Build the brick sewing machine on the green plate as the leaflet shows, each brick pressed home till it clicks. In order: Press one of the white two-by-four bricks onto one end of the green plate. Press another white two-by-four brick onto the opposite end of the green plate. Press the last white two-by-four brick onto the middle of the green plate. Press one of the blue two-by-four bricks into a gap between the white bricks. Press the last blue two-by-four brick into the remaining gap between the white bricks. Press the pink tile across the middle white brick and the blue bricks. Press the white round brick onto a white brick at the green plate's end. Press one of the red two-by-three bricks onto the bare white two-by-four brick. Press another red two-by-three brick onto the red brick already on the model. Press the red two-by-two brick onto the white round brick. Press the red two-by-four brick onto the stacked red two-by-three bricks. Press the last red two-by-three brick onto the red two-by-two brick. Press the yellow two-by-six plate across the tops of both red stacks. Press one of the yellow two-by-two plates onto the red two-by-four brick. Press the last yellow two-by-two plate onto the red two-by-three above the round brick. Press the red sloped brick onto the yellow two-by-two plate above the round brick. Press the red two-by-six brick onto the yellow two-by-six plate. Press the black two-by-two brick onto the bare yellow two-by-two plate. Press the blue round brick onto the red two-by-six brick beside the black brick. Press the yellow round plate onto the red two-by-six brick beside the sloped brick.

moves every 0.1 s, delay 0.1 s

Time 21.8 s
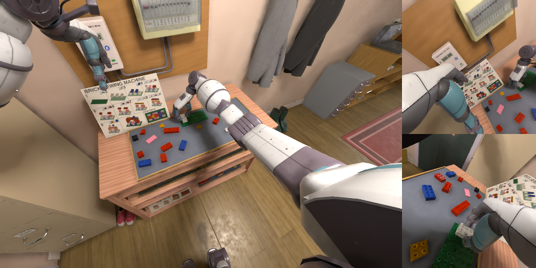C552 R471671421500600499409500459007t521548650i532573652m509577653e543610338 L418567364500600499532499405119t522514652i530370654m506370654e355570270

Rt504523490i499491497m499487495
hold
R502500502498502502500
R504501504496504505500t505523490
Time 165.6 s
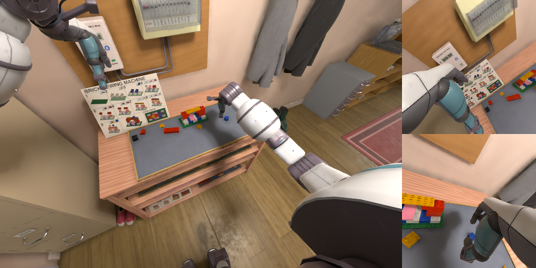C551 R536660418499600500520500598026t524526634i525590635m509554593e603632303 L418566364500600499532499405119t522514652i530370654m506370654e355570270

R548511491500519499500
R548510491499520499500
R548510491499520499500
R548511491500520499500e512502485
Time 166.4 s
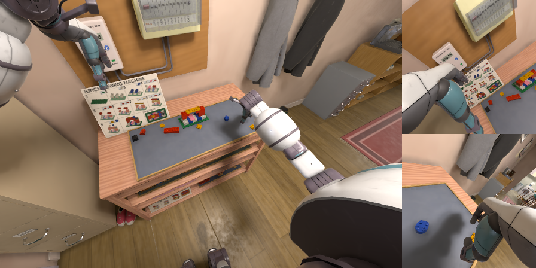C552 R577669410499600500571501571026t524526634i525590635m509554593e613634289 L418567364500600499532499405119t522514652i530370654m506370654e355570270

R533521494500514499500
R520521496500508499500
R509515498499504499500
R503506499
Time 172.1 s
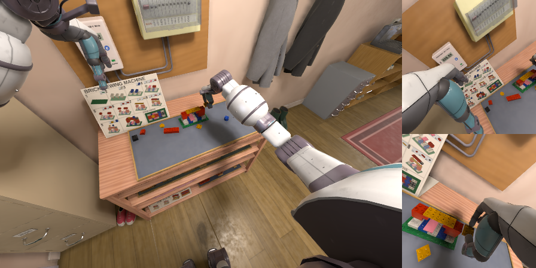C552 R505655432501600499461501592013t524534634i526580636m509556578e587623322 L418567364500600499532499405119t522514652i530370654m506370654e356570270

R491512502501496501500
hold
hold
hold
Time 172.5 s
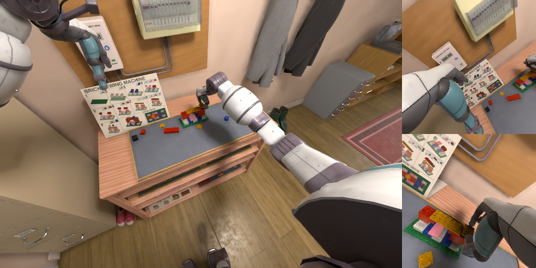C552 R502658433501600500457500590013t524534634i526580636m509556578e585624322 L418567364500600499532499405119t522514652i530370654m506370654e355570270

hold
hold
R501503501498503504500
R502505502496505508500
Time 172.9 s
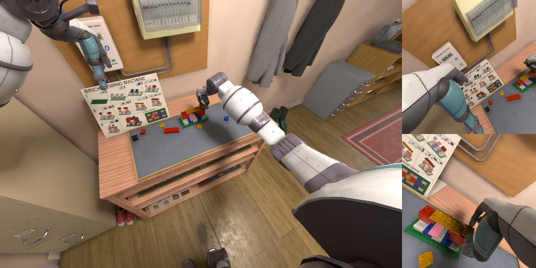C552 R503658433498600499459500591013t524534634i526580636m509556578e585624322 L418567364500600499532499405119t522514652i530370654m506370654e355570270

R502507501497504506500
R501508500
R500506499
R499503499
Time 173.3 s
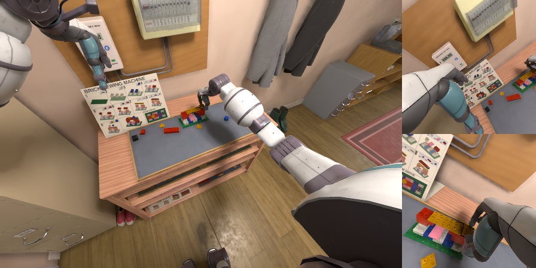C552 R503661433493600496462501593013t524534634i526580636m509556578e585626320 L418567364500600499532499405119t522514652i530370654m506370654e355570270

R500501500
R500501501
R500502501
R499502500
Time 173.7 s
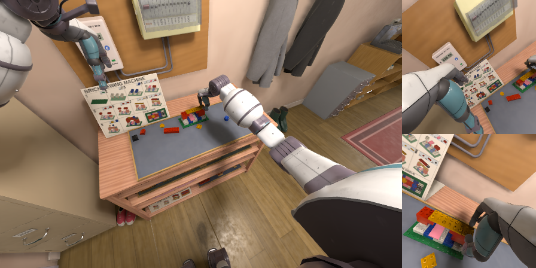C551 R503662433493600497462500593013t524534634i526580636m509556578e585626321 L418567364500600499532499405119t522514652i530370654m506370654e355570270

hold
R500503500
hold
hold
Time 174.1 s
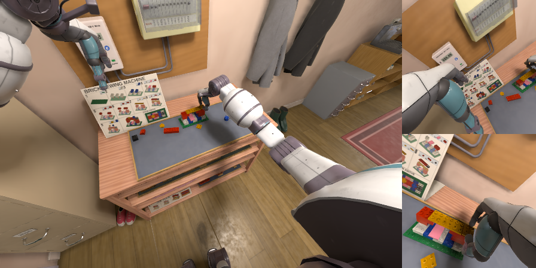C551 R503662433493600497462500593013t524534633i526580636m509556578e585626321 L418567364500600499532499405119t522514652i530370654m506370654e355570270

R500502500
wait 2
R500501500500501500500
R499501501
hold
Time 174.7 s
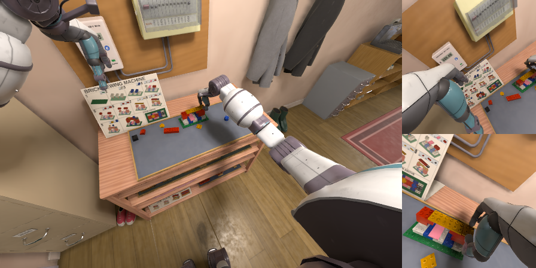C551 R503662433493600497463501593013t524534634i526580636m509556578e584626320 L418567364500600499532499405119t522514652i530370654m506370654e355570270

R499502500t502508498
R500502500
hold
hold
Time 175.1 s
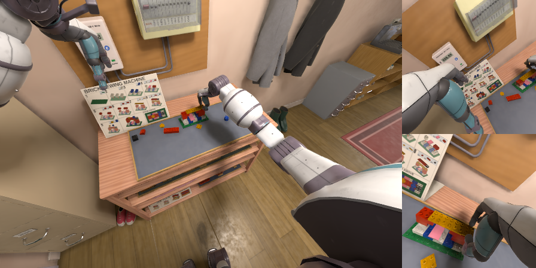C551 R503662434493600497463500593013t524534634i526580636m509556578e584626321 L418567364500600499532499405119t522514652i530370654m506370654e355570270

R500501500t501504499i501496499
R500500500t500500499i500500501
Rt500499500i500501500
R500498499
R500494498502500497500t500498500i500502499
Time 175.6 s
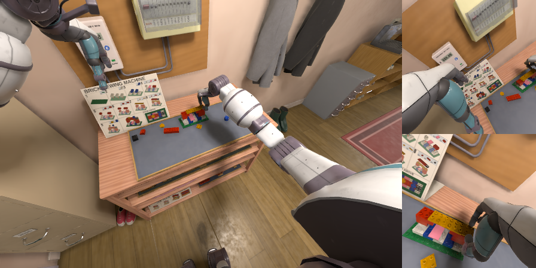C552 R503662433493600497463501593014t524533634i526581636m509556578e584626320 L418567364500600499532499405119t522514652i530370654m506370654e355570270

R501489497503500493500t500497500i499503500m500500502
R500491497i499505500m500499503
R500497499501500498500t500499500i499503500m500499507
Rm500500507
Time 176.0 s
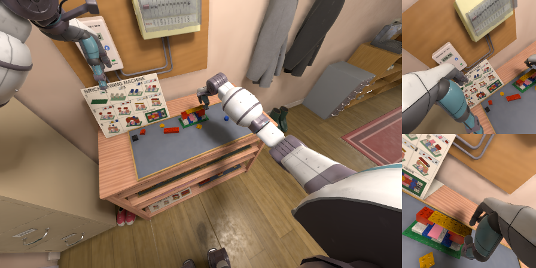C551 R503658433499600500463500593019t524531634i525585636m509555581e585625321 L418567364500600499532499405119t522514652i530370654m506370654e355570270

Rt500502500i500497500m500500511
R500500500t500505500i501495500
Ri501495500
Rt500504500i501494500
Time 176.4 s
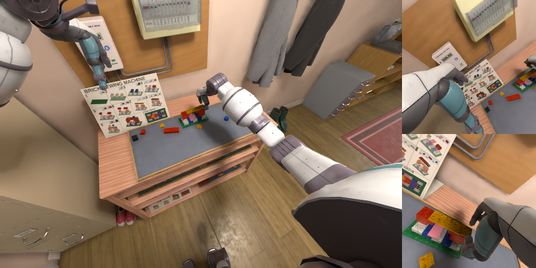C552 R503659433499600500463500593014t524534634i526581636m509555592e585625321 L418567364500600499532499405119t522514652i530370654m506370654e355570270

Ri500495500
hold
Rt500502500
Rt500503500
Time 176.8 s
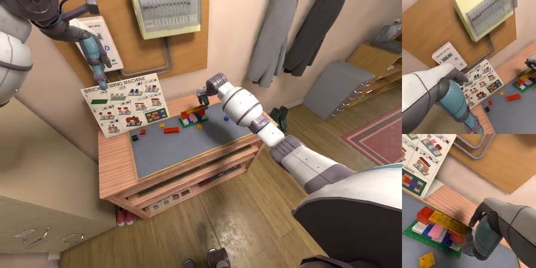C552 R503659432499600500463500593007t524538634i526576636m509555593e585625321 L418567364500600499532499405119t522514652i530370654m506370654e355570270

hold
Rt500500499i500499499
Rt500502498i501495498m500499498
R500502500t500502500i500498500m500499500
R500503500t500501500
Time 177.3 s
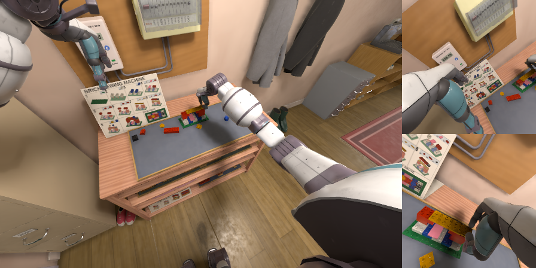C552 R503659433499600500463500593003t524540633i527573634m509554592e585625321 L418567364500600499532499405119t522514652i530370654m506370654e355570270

R500504500t500503499i500498499m500500499e502498501
R500505500t500502500i500501500m500501501
R500508500t500501500i500499500m500501500
R500513499t500501501i500502501m500500501
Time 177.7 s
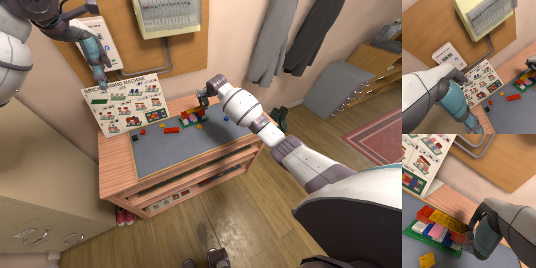C552 R503660433499600500463500593001t524542632i527572634m509554592e585625321 L418567364500600499532499405119t522514652i530370654m506370654e355570270

R501517499t500500501
R501518500i499503502
R500519500t500500501i499501502
Rt500502500i500498501m500500497
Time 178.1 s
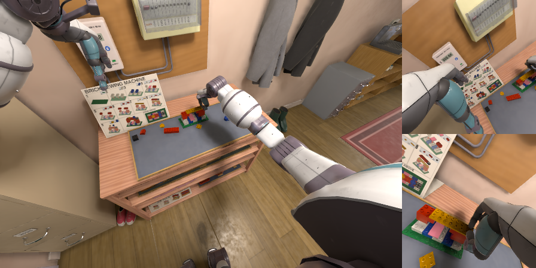C551 R503662434498600501463498593000t524544631i527572632m509554593e585626322 L418567365500600499532499405119t522514652i530370654m506370654e355570271

Rt501505499i501496500m500499496
Rt501504500m500500496
R501515498i500498502m500500497
R501506498t500498503i499501503m500500499
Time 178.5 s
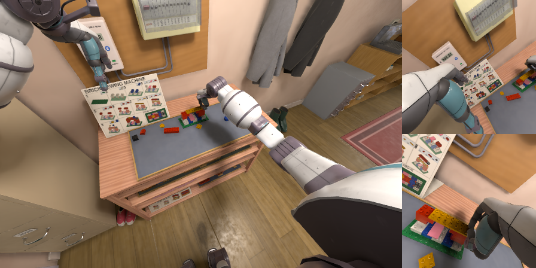C551 R503662434498600501463498593000t524548629i528570631m509554588e585626321 L418567365500600499532499405119t522514652i530370654m506370654e355570271

R500497498t500495504i499504504m500500503
R500486497499499499500t500488504i498510504m500499504
R499478494500497499500t500485503i498514503m500500503
R497481486500491499500t500486501i498514501m500501502
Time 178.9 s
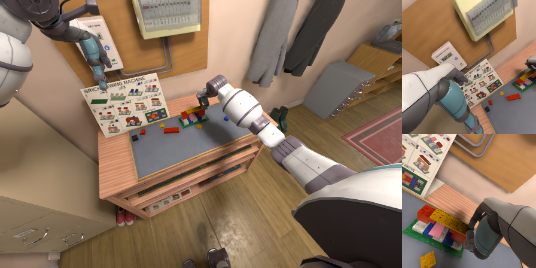C552 R503657431499600500461500592008t524538633i526579635m509553591e586624321 L418566364500600499532499405119t522514652i530370654m506370654e355569269

R495495478500485500500t500489500i499511500
R495503477500482500500
R495505479499482500500
R495506481499482500500
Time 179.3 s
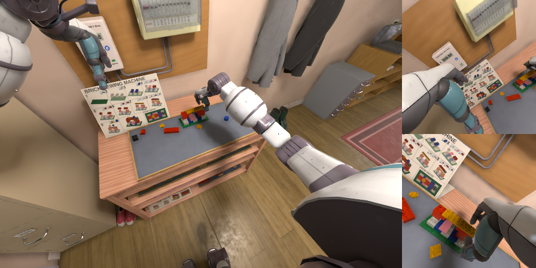C551 R501655424500600501443499582024t524527633i525589635m509554593e592623320 L418567364500600499532499405119t522514652i530370654m506370654e355570270

R495507481499481501500
R496508482499481501500
R496509483499481500500
R496512484499481500500
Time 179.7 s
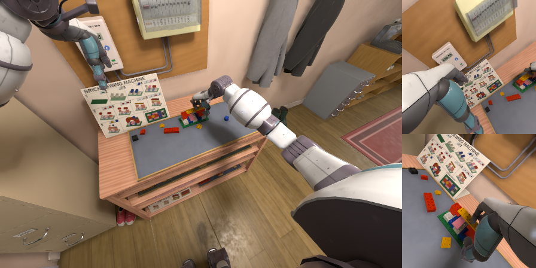C551 R499659415500600500421500561025t524527633i525590635m509555593e596622319 L418567364500600499532499405119t522514652i530370654m506370654e355570270

R496514486499482500500
R497517488499482500500
R498518491500482501500
R498520494500481501500
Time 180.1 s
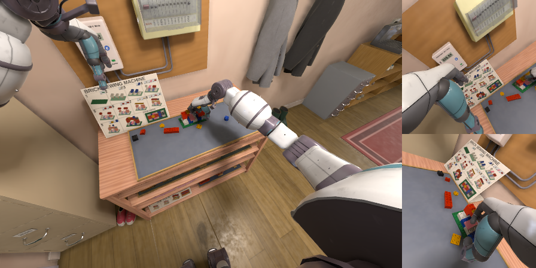C552 R497665410500600500407500537025t524527633i525590635m509555593e596622319 L418567364500600499532499405119t522514652i530370654m506370654e355570270

R499523496499482500500
R500525498499488500500
R500525499499494500500
R500517499
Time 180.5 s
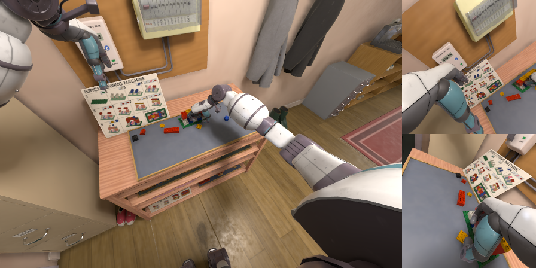C552 R497674409499600500402500520025t524527633i525590635m509555593e593623320 L418567364500600499532499405119t522514652i530370654m506370654e355570270

hold
hold
hold
R499506500
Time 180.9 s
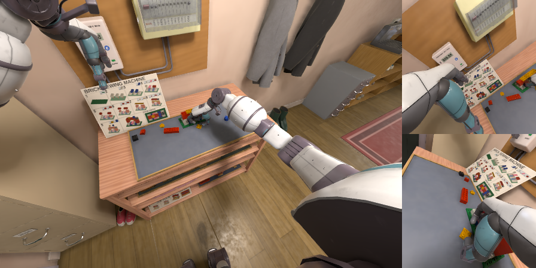C551 R497676409500600499402500519025t524527633i525590635m509555593e592623320 L418567364500600499532499405119t522514652i530370654m506370654e355570270

R499511501
R499515501
R499515501
R500513500
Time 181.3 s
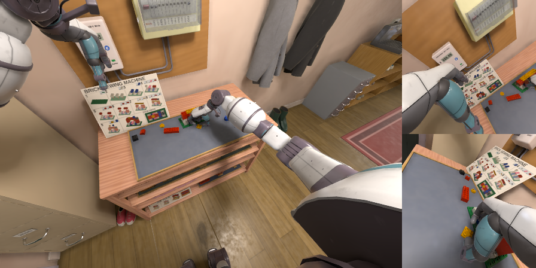C552 R497681409500600499402500519025t524527633i525590635m509555593e591625319 L418567364500600499532499405119t522514652i530370654m506370654e355570270

R500510499
hold
hold
R500502500500500499500m499500501
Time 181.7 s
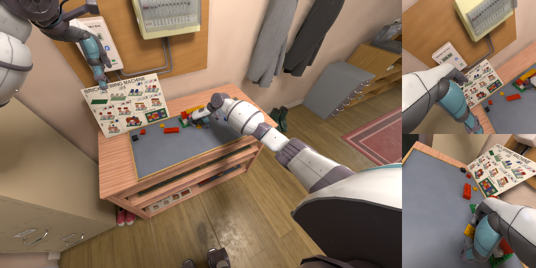C551 R496684409499600499402499519025t524527633i525589635m509554592e590625318 L418567364500600499532499405119t522514652i530370654m506370654e355570270

Ri499501501
Rt500502500i500499501m500500501
Rt500505500i500496501
hold
